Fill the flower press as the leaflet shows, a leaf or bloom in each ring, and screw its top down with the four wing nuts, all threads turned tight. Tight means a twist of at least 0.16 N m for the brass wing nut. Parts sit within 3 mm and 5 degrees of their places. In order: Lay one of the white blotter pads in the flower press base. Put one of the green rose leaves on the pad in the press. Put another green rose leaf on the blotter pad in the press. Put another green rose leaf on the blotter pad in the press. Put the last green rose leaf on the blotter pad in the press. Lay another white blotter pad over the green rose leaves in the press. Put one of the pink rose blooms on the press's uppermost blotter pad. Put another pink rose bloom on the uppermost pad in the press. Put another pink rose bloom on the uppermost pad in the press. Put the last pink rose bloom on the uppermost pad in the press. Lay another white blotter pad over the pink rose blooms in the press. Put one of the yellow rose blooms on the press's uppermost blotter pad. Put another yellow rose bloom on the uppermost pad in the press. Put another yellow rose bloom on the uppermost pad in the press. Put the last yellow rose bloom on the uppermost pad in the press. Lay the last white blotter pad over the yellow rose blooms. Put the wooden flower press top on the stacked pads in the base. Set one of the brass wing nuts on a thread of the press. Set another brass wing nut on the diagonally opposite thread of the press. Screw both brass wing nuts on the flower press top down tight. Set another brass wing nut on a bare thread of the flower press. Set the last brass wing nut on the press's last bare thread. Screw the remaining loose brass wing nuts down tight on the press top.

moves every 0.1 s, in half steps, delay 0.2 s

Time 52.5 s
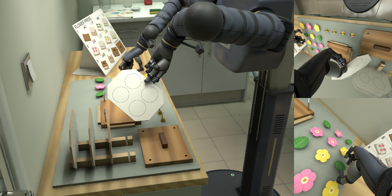C527 R476648607500600500401500485029t516517607i516577607m506543574r490540566l478539560e544570672 L497611500426546451487419442000t515461624i524446625m506447625r490457556l478458551e529544438

L495524522462560494500
L495518518468550495500
L497514514478534497500
L498508508488520499500
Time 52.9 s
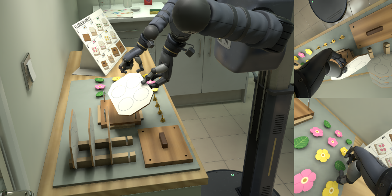C527 R476648607500600500401500485029t516517607i516577607m506543574r490540566l478539560e544570672 L495617507411540478464409481000t516462624i524446625m506447625r490457556l478458551e525541446

hold
hold
hold
L489500514498500502500
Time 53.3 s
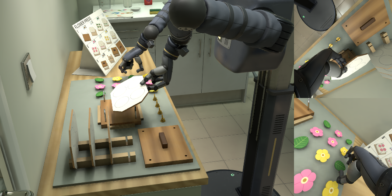C527 R476648607500600500401500485029t516517607i516577607m506543574r490540566l478539560e544570672 L494618509409539486461408494000t516462624i524446625m506447625r490457556l478458551e524541448

L475504531
L462508552496500504500
L455510564494502504500
L458520558494502504500
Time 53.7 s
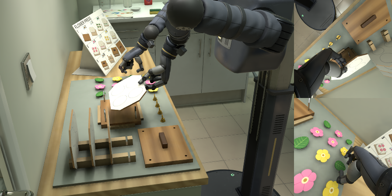C527 R476648607500600500401500485029t516517607i516577607m506543574r490540566l478539560e544570672 L490619513409538486462407495000t516462624i524446625m506447625r490457556l478458551e520542455

L470530541
L485542521498500502500
L496548506e487544513
L500548500e490554496
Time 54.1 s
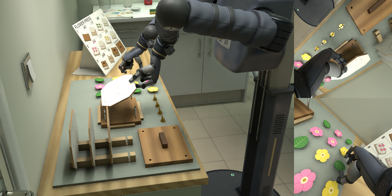C527 R476648607500600500401500485029t516517607i516577607m506543574r490540566l478539560e544570672 L482623524408535485465407498000t516462624i524446625m506447625r490457556l478458551e516546465

L498544498e494548492
L494536500e496538494
R498502502500502500500 L492528502i498508497e496534498
R498502502 L494524504t498490497e498534494
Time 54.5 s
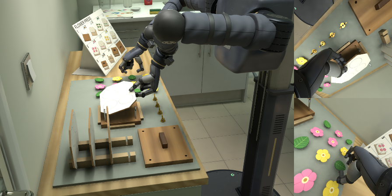C527 R477648607500600500401500485029t516517607i516577607m506543574r490540566l478539560e544570673 L482633524408535485465406499000t517461624i524444625m506447624r490457556l478458551e514556466

R500504500 L498524502e500534496
R500516500e494502498 L500524500
R498526500 L500522500
R498528498e490498498 L500526500e500526498
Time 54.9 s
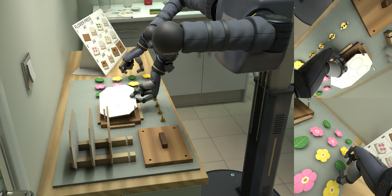C527 R477649607500600500401500486029t516517607i516578607m506543574r490540566l478539560e544571673 L483639525408535485465406499000t517460624i524444626m506447625r490457556l478458551e513564466

R500526498 L502524498e502532494
R500512498 L502512498e502520492
Le500504500
hold
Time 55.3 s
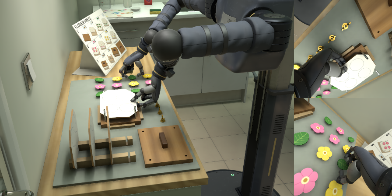C527 R476655607500600500401500486029t516517607i516578607m506543574r490540566l478539560e541571671 L483645525407534485465406499000t516461624i524445625m506447625r490457556l478458551e513570466

Li498506498
Rt501504500i501496500 Lt500491497i499504498m500505497
Rt501505500 Lt500497499i500501499m500502499
Ri501495500 Lt500501500i500499500m500499500
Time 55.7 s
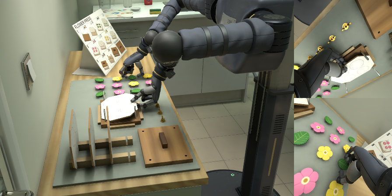C527 R477655607500600500401500486029t516517607i516577607m506543574r490540566l478539560e542571671 L483645525407535485465406499000t515462624i523446625m506447625r490457556l478458551e513570466

Rt500503500i500495501 Lt500502500i500498500m500498500
Ri500495501 Lt500503500i500497500m500496500
Rt500502500i500495500 Lt500504500i500495500m500494500
Rt500498500i500499499l500500499 Lt500504500m500491501r500500503l500502504
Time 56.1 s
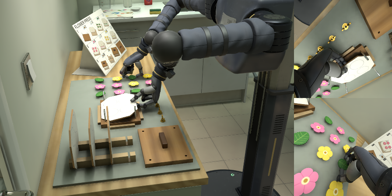C527 R477654607500600500401500486021t517522607i517572608m506543574r490540566l478539560e542571671 L483645525407535485465406499003t516464625i524444625m507446625r490457556l478458551e513570466

Rt500500499i500498498m500500498r500500498l501500498 Lm500489502r500501504l500501503
Rm500500497r500500497l501500497 Lt500501500m500488503r500502507l501502506
Rt500503499i500497500m500500497r500500497 Li500499500m500488503r500501504l501500503
Rm500500497r500500497l500500498 Lm500487504r500499503l500500503
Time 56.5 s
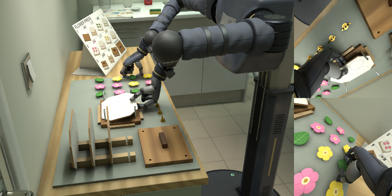C527 R477654607500600500401500486021t516521607i517569607m506543574r490540566l479539559e541571671 L483644525407534485465406499011t515468625i524440625m506445623r490458559l478459553e513569466

Rm500500497l500501498 Lm500486504r500500502l500500502
Rr500501498 Lm500485505r500500502
Ri501496498 L506506502m500484505
L510506502m500484505r500500501l501500501
